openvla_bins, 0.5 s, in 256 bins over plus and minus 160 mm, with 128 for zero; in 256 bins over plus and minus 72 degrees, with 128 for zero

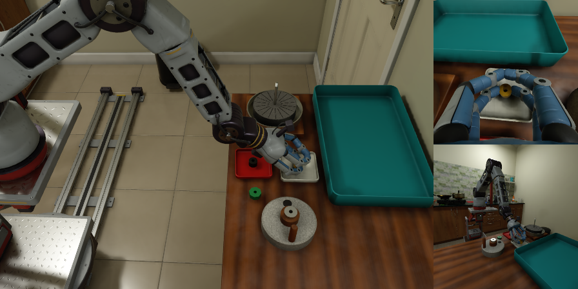R 230 41 976, 81 37 45, 3 75 -66, 0, tips 18 -7 142, 18 3 140, -18 15 145, -18 -17 146. Camera 1624, -5 -66 -75

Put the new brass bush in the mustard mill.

121 73 97 128 126 125 36 128 111 137 128 152 142 128 153 143 128 104 142
